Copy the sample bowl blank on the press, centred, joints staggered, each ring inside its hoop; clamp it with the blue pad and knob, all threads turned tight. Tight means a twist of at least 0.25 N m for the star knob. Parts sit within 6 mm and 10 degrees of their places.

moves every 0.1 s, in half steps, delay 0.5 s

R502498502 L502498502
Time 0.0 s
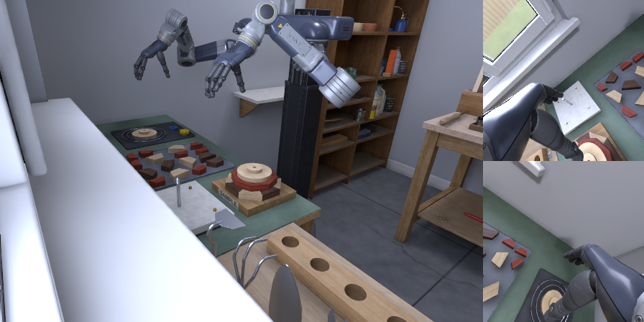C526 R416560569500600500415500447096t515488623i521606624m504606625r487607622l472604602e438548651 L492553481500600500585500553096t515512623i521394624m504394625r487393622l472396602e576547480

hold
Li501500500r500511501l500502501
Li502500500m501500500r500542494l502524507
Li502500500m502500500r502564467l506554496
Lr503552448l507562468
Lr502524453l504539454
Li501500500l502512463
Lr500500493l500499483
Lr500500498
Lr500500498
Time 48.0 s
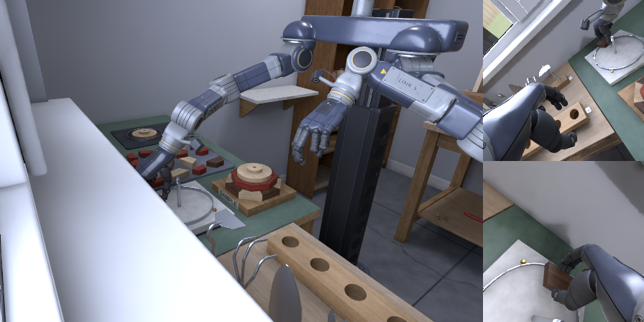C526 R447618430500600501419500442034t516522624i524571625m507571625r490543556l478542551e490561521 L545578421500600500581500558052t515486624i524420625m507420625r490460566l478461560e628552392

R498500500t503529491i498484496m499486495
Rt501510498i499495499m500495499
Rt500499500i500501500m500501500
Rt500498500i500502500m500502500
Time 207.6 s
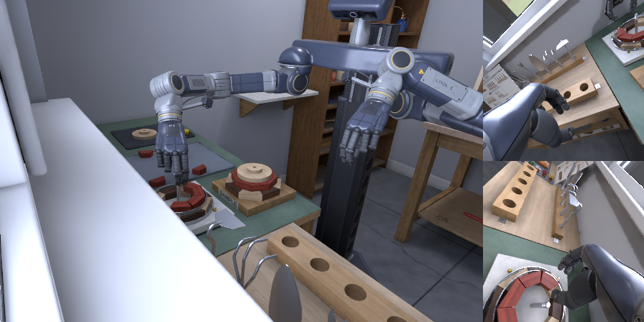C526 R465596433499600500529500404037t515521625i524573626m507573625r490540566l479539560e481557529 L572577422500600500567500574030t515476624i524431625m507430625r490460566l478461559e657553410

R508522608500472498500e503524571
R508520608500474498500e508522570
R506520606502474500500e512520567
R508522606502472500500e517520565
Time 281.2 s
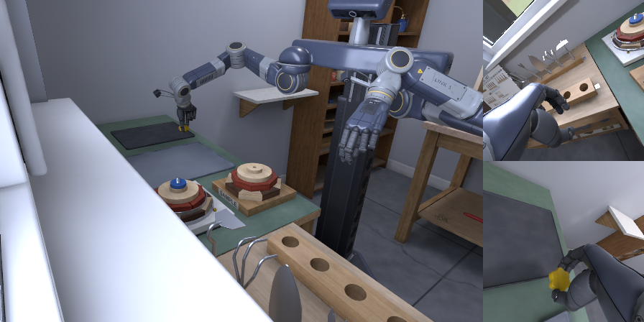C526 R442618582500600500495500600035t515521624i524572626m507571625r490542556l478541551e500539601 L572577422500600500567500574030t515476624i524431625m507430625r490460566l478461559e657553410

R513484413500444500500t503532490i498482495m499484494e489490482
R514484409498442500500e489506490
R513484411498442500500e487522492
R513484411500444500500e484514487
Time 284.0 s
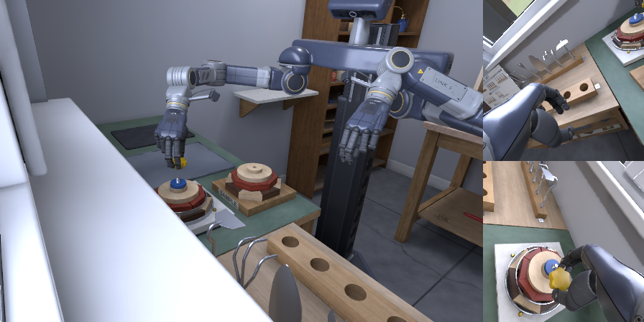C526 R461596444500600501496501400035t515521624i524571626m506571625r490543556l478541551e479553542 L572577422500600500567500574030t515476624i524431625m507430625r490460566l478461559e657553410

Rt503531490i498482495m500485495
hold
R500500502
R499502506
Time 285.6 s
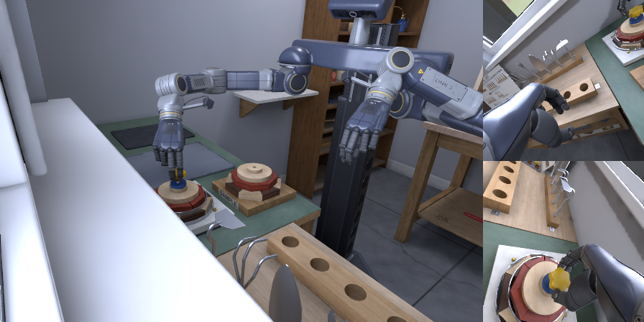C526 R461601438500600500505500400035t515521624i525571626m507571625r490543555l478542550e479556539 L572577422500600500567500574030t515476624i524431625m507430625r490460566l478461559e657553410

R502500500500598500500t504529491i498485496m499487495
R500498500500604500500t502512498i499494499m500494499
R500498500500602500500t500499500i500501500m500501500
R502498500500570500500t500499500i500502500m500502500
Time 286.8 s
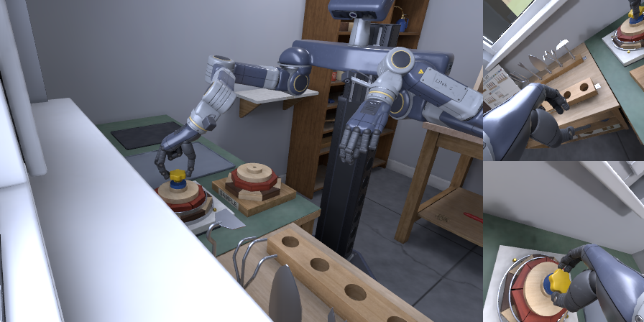C526 R461601438500600500401499490044t514516625i524576626m507575626r490543556l478542551e485545520 L572577422500600500567500574030t515476624i524431625m507430625r490460566l478461559e657553410

R466498473500490500500r500500502l501499504e511502477
R457498490500490500500t501505500r500500502l500500502
R457498506500490502500t500507500r500500502l500500502
R463500519500492502500t497509500
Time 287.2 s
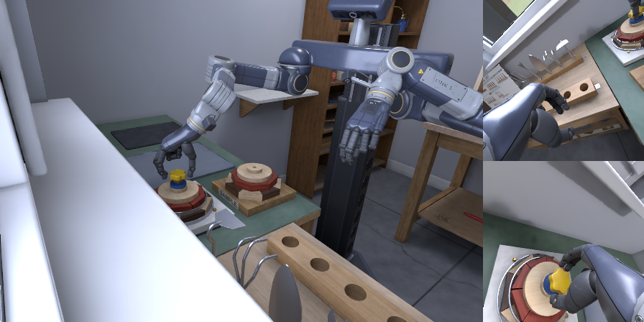C526 R460601437500600500401500489051t515513625i524580626m507580626r490541563l478540555e486546519 L572577422500600500567500574030t515476624i524431625m507430625r490460566l478461559e657553410

R471500532500492500500t494508499
R482500542500490500500t490507499
R497502544500490500500
R519500537500488500500t486495500
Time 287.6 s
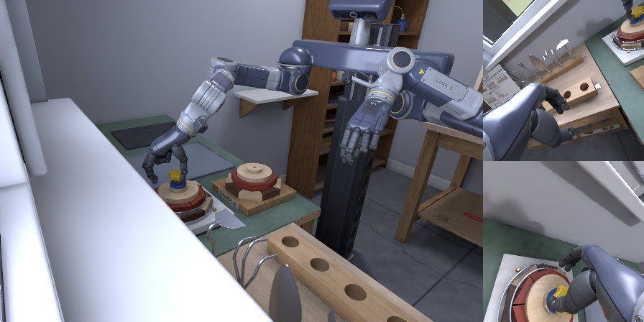C526 R453601431500600500402501482056t519508625i524580626m507580626r490541565l479539559e487546516 L572577422500600500567500574030t515476624i524431625m507430625r490460566l478461559e657553410

R535502523500488500500t490490501
R541502508500488500500t494487501
R540502492500488500500t499486501
R535502479500490500500t503488501e505498482
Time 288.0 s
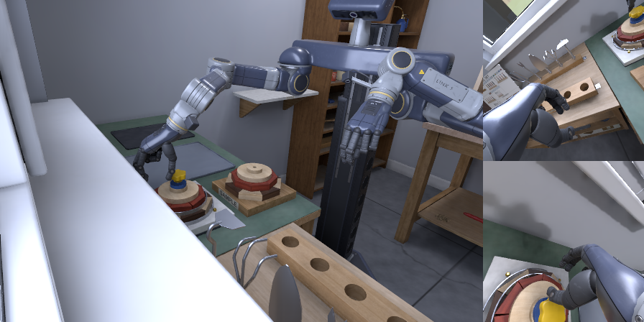C526 R448601436500600500403500476040t520525623i524580626m507580626r490541566l478539560e484546524 L572578422500600500567500574030t515476624i524431625m507430625r490460566l478461559e657553410

R525502467500490498500t507491501e510496473
R514500462500490500500t511496501e511504467
R497500463500490500500t514503501e510508471
R482500469498490500500t514509501
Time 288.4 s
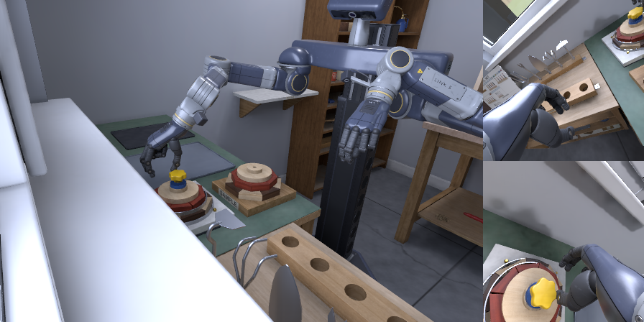C526 R453601441499600500405499469045t506519623i524580626m507580626r490541566l478539560e482546528 L572577422500600500567500574030t515476624i524431625m507430625r490460566l478461559e657553410

R468500483498492500500t509513501
R464500499500492502500t503515500
R465498515500492502500t498515500
R471500530500490500500t495512500
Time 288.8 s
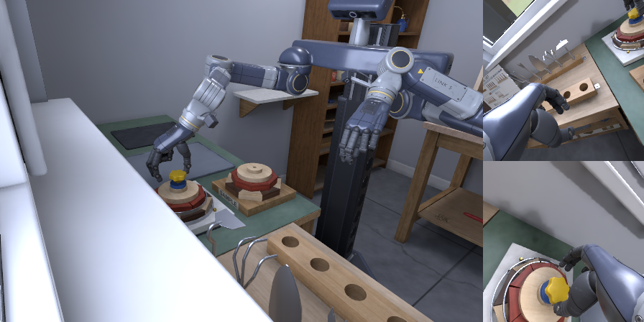C526 R458601434500600501408500461063t508502623i524580626m507580626r490541566l478539560e484546523 L572577422500600500567500574030t515476624i524431625m507430625r490460566l478461559e657553410

R484502540500490500500
R502502541500490500500t491499500
R519502535500490500500t489492501
R533504525500488500500t488486501
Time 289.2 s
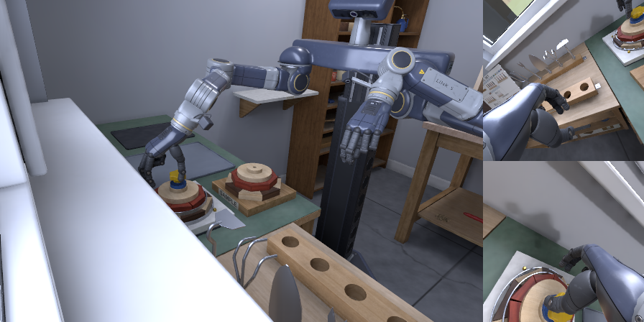C526 R452601429500600500411500455053t525511624i524580626m507580626r490541566l478539560e484548522 L572577422500600500567500574030t515476624i524431625m507430625r490460566l478461559e657553410

R543504510500488500500t491481502e496496514
R545504495500488498500t497479502e500496498
R540502478500490498500t503482501
R531502466500490500500t508489501
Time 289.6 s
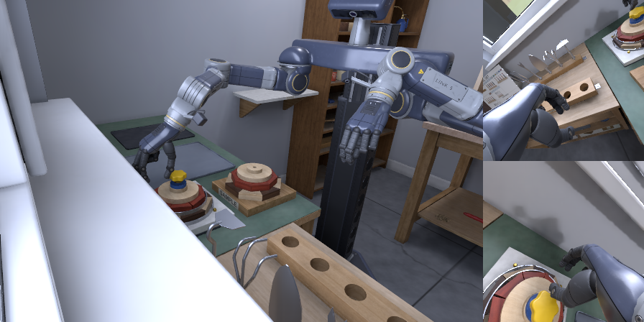C526 R449601436500600500414500449034t521530622i524580626m507580626r490541566l478539560e481548530 L572577422500600500567500574030t515476624i524431625m507430625r490460566l478461559e657553410

R516500462500490500500t511496501
R497500463500490500500t512504501
R482500471498490500500t510509501
R470500483498492500500t505514501
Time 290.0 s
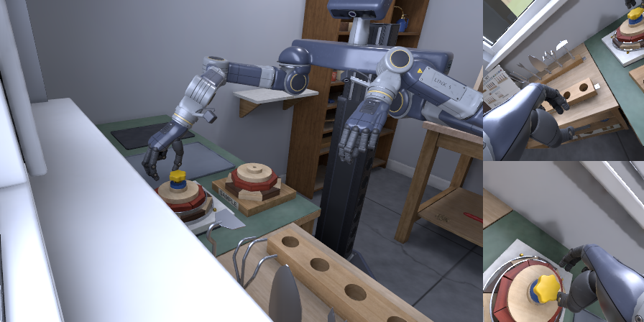C526 R456601438500600500418500442052t504513623i524580626m507580626r490541566l478539560e481547532 L572577423500600500567500574030t515476624i524431625m507430625r490460566l478461559e657553410

R464500499500492502500t500515500
R463500515500490502500t496516500
R471500530500490502500t494513500
R480502541500490502500t490507500e488498539
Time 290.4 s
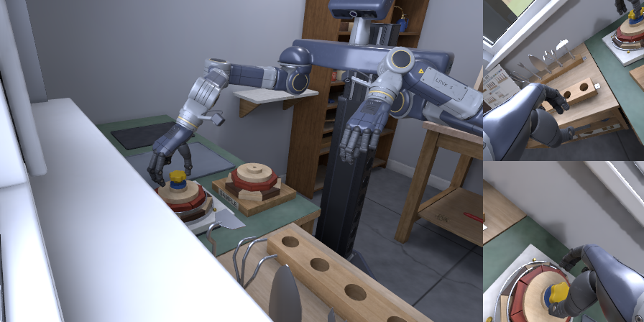C526 R458601430500600501423500436065t517500624i524580626m507580626r490541566l478539560e483549526 L572577422500600500567500574030t515476624i524431625m507430625r490460566l478461559e657553410

R499502544500490500500t488498501
R516502539500488498500t486491501
R532502527500488498500t487485502
R545502513502488500500t492480502
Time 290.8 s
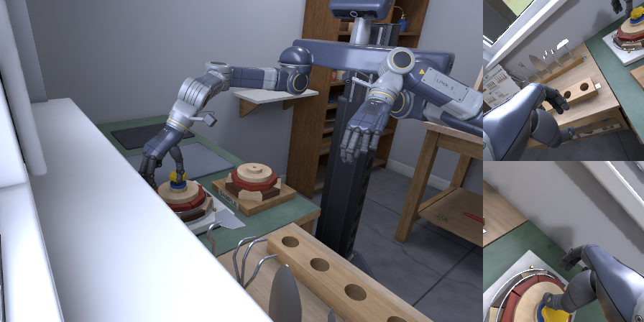C526 R453601428500600500427500431047t529517624i524580626m507580626r490541566l478539560e482551527 L572578422500600500567500574030t515476624i524431625m507430625r490460566l478461559e657553410

R545502495500490500500t498482501
R539502480500490500500t505485501
R529500468500490498500t509492501
R518500462500490498500t512499501
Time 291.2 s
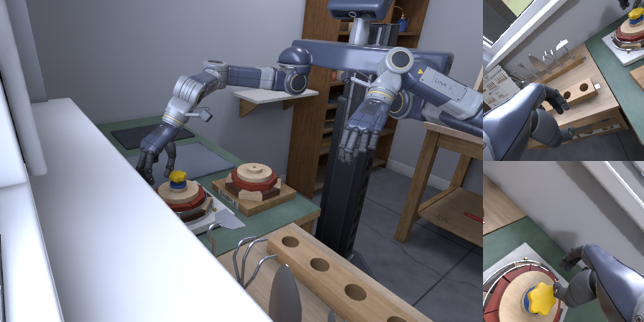C526 R451601436500600500432500427035t513530622i524580626m507580626r490541566l478539560e480550535 L571577422500600500567500574030t515476624i524431625m507430625r490460566l478461559e657553410

R501500464498490500500t513507501
R485500467498490502500t510513501
R468502481500490502500t503517500
R462502496500490500500t497518500e503506490
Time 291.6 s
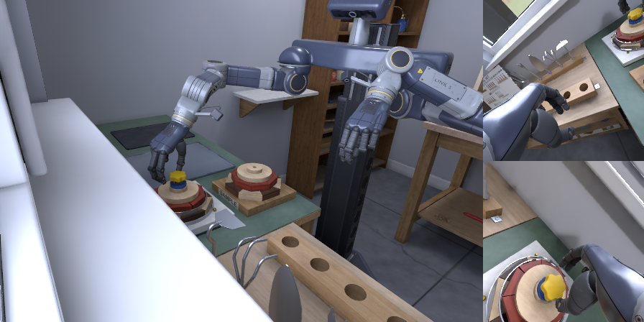C526 R459601435499600501438500421060t503505623i524580626m507580626r490541566l478539560e480551533 L572577422500600500567500574030t515476624i524431625m507430625r490460566l478461559e657553410

R463500517498490500500t495515500e497506510
R469500532500490502500t489509499e493508521
R486502540500490502500t490501500e491504535
R504502543500490500500t488494501e488506537
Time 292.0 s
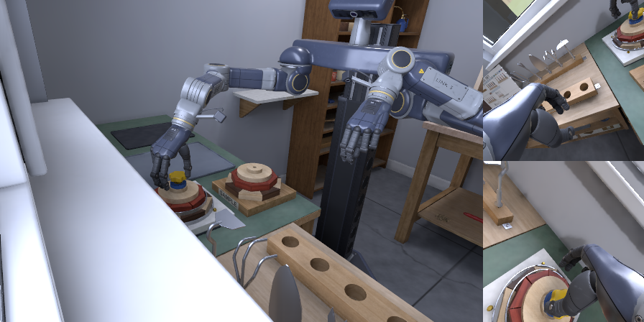C526 R459601427500600500444500417062t523502624i524580626m507580626r490541566l478539560e482553527 L572577422500600500567500574030t515476624i524431625m507430625r490460566l478461559e657553410

R519502537500490500500t491488502e491508535
R532504527500488498500t494483502e494506527
R543504512500488498500t499482502
R547502497500490498500t505483502
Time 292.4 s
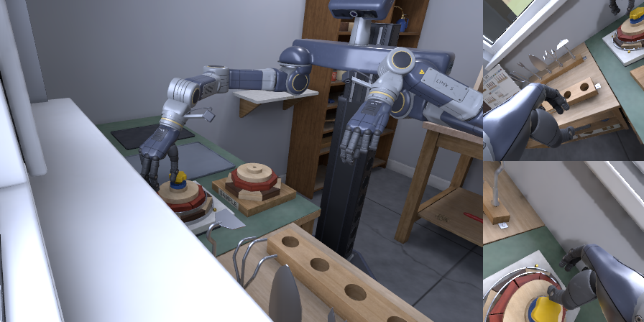C526 R452601429500600500450500413038t522527622i524580626m507580626r490541566l478539560e481553531 L572577422500600500567500574030t515476624i524431625m507430625r490460566l478461559e657553410

R541502480500490498500t509488502
R535500469500490498500t513494501
R520498463500490500500t514502501
R508498461498490500500t516510502
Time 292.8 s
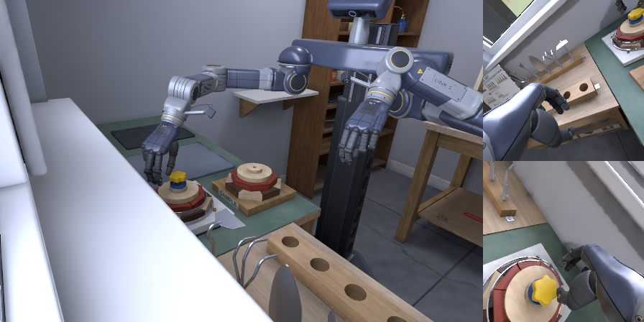C526 R455601436499600500456500410043t506522623i524580626m507580626r490541566l478539560e479554537 L571577422500600500567500574030t515476624i524431625m507430625r490460566l478461559e657553410

R494496461496490499500t517516501
R485498465496490499500t515524501
R478498474496492499500t511532500
R476498482496492499500t505539499
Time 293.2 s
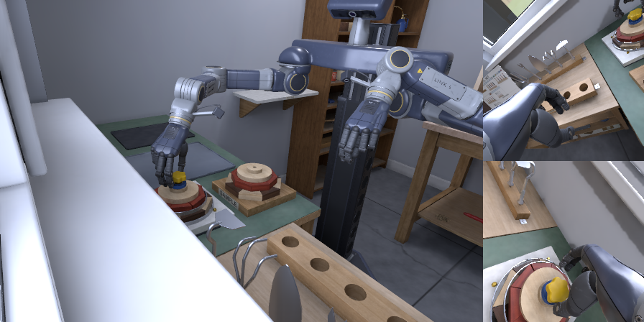C526 R461602433500600501463501407066t505499623i524580626m507580626r490541566l478539560e480555533 L572577423500600500567500574030t515476624i524431625m507430625r490460566l478461559e657553410

R479498495496492501500t502544498
R483496506496492501500t497546497e495498518
R492498515496492501500t493545496
R501496522496490501500t489542495
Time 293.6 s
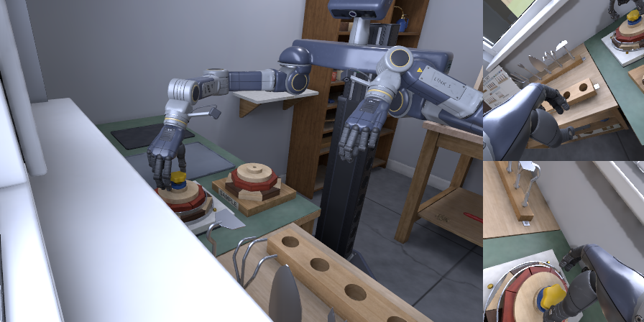C526 R458602430500600502471502404077t521487622i524580626m507580626r490541566l478539560e482557529 L572577423500600500567500574030t515476624i524431625m507430625r490460566l478461559e656553410

R517496523498490502500t487538495
R529496521498492502500t486534495
R522496513t487529495
Rt487523495
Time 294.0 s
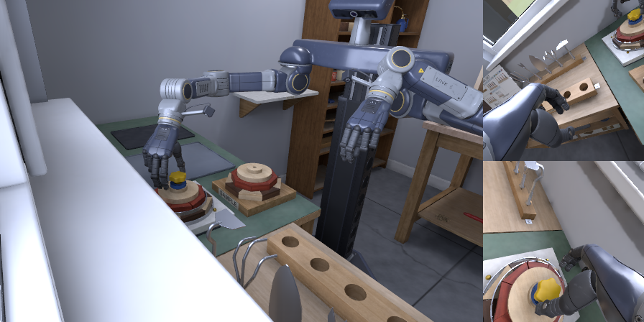C526 R456602433501600502478502403067t534497623i524580626m507580626r490541566l478539560e480558533 L572577423500600500567500574030t515476624i524431625m507430625r490460566l478461559e657553410

Rt488518495
Rt488515496
Rt489513497
Rt490512497
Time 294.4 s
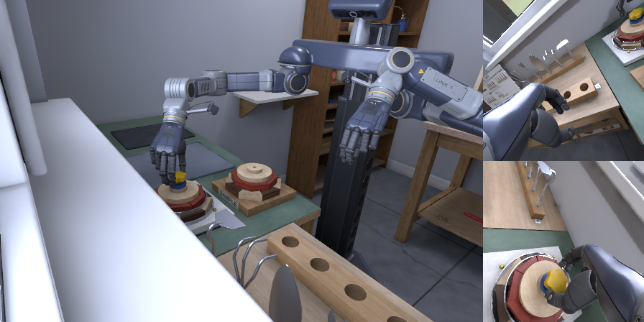C526 R460602438500600501484501401044t523521623i524580626m507580626r490541566l478539560e479559540 L572577422500600500567500574030t515476624i524431625m507430625r490460566l478461559e657553410

Rt490510497
Rt490509497
Rt491508498
Rt493507498
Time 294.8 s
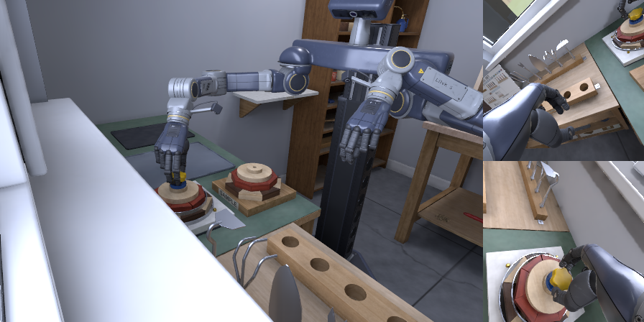C526 R462602439500600501484501401041t516524623i524580626m507580626r490541566l478539560e479559540 L572577422500600500567500574030t515476624i524431625m507430625r490460566l478461559e657553410

R494496497500510502500t494506499
R494498497500530500500t495505499e500482500
R496498497498546500500t501502500i500492500m499492500
R496500497498552502500t504501501i500488500m499488500
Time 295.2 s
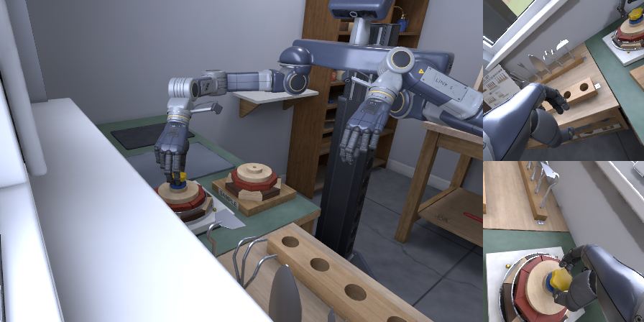C526 R462602439500600500484500401043t513522623i524580626m507580626r490541566l478539560e479559540 L572577422500600500567500574030t515476624i524431625m507430625r490460566l478461559e657553410

R499500496500542502500t505500501i500488500m500487500e502476484
R503500496500522500500t504505499i500500499m500500499
Rt505521496i499497498m500498497r500500498l501500498
Rt507538488i498490496m499491494r500500497
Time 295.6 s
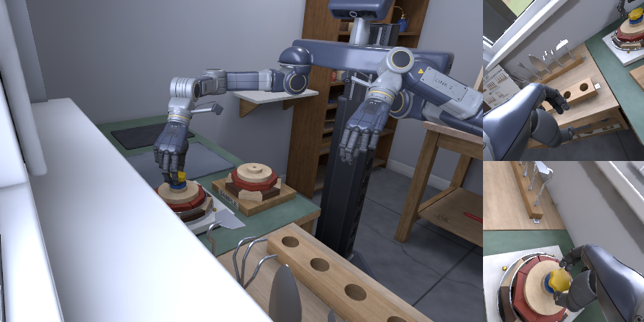C526 R461602438500600501469501405045t510520624i524579626m507580626r490541566l478539560e479556540 L572577422500600500567500574030t515476624i524431625m507430625r490460566l478461559e657553410

Rt508547482i498482494m499484493l501500497
R505498497498512500500t508544483r500500497l501500497
R503498496500536500500t509545482i498479494m500484494r500500497
R503498496500556500500l500500498e509470469
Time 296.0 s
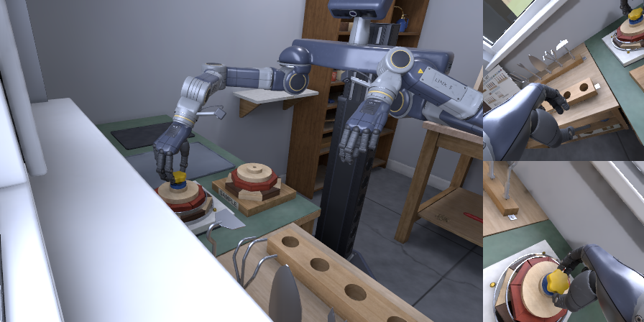C526 R460602438500600500447500415038t511516624i524570625m506569625r490541566l478539560e479553539 L572577422500600500567500574030t515476624i524431625m507430625r490460566l478461559e657553410

R503498496500562502500t513544482i497480494m500484494r500500497l500500498
R502496498500552502500l500500498
R502496498498528500500t518544482r500500497l500501498
hold
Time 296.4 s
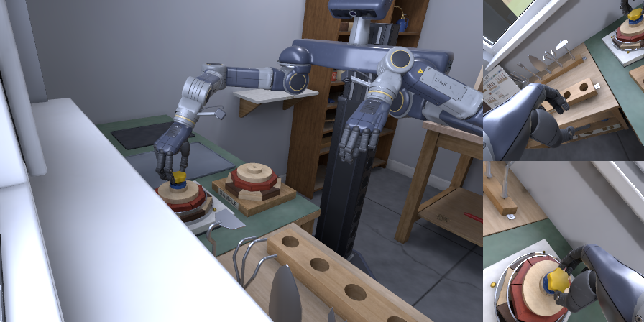C526 R460603438500600500441500419033t509521623i524570624m505568623r490540562l479539556e479552538 L572577422500600500567500574030t515476624i524431625m507430625r490460566l478461559e657553410

Rt520544482r499501498l500501498
hold
Rt513526494i498490497m499491497
Rt501503500i500499500m500499500r501499501l500500501
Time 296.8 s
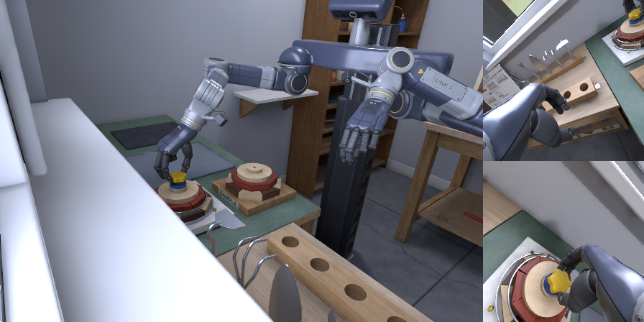C526 R460603438500600500415500447031t503521623i524568624m506568623r491540559l479539554e481548531 L572577422500600500567500574030t515476624i524431625m507430625r490460566l478461559e657553410

Rt499499500i500501500m500501500
Rt500498500i500503500m501503500
Rt501498499i500504500m500504500
Rt504494500i500508501m500508501r500500502l500500501
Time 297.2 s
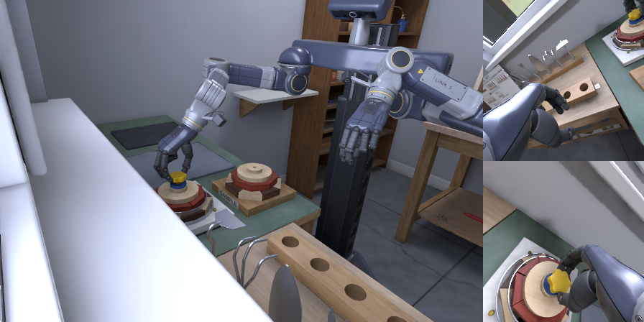C526 R460603438500600500415500448032t504521623i525568625m506568623r490541557l479540552e481548531 L572577422500600500567500574030t515476624i524431625m507430625r490460566l478461559e657553410

Rt510489500i500512500m500512501l501498503
Rt513491501i499509500m500509501r499501504
Rt509497501i499505500r499500504l501498503
Rt504502501r499499503l500500502
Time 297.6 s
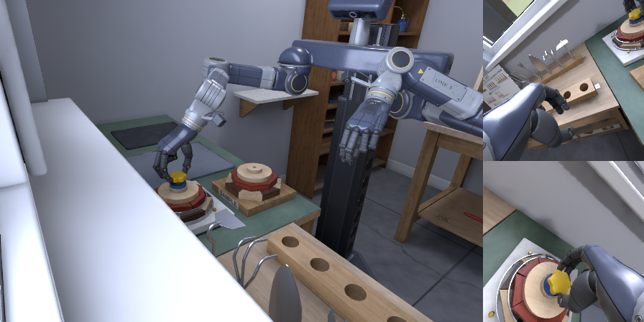C526 R460602438500600500414500448037t501517623i525570625m506570624r491540558l478540553e481548531 L572577422500600500567500574030t515476624i524431625m507430625r490460566l478461559e657553410

R502492502r500500502l500500502
R502474502r500500502
R502456512t501501500r500500502l500500502
R507444535r500500502
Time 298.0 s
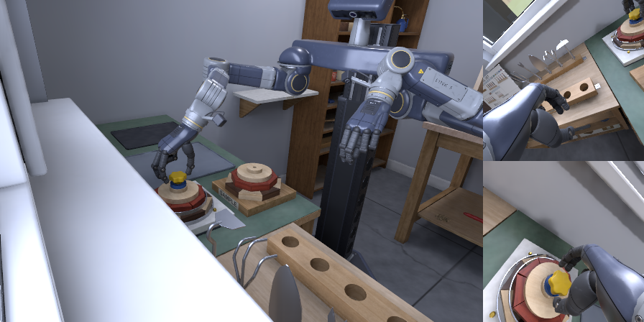C526 R460602437500600500414500449059t512508623i524581625m506582625r491540561l479538555e481548531 L572577422500600500567500574030t515476624i524431625m507430625r490460566l478461559e657553410

R513444559e495464550
R517452575l500501501e494466564
R518460586e495484576
R517462588e495510576
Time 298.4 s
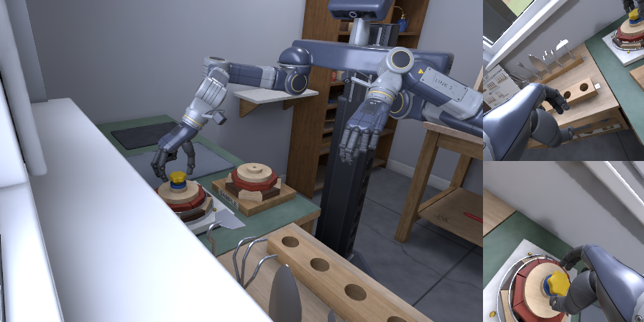C526 R460599438500600500414500449056t514510624i524582625m506582625r490540564l479538558e481546532 L572577422500600500567500574030t515476624i524431625m507430625r490460566l478461559e657553410

R518464586i500501500e495528572
R518464584e498528566
R515468575e501530551
R512476554e501526533
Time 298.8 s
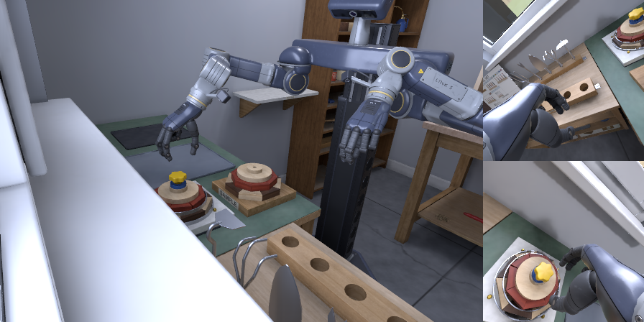C526 R463588451500600499414499449056t515511624i524582625m506582625r490540566l479539559e480539547 L572577422500600500567500574030t515476624i524431625m507430625r490460566l478461559e657553410

R507486533
R504494515502500500500
hold
hold
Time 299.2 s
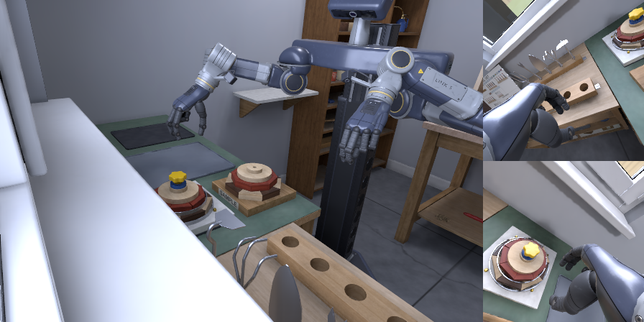C526 R467580469499600499414499449056t515511624i524582625m506582625r490540566l478539560e479545562 L572577422500600500567500574030t515476624i524431625m507430625r490460566l478461559e657553410

hold
R498506484500496500500
R493516463500492500500
R489528438500488500500
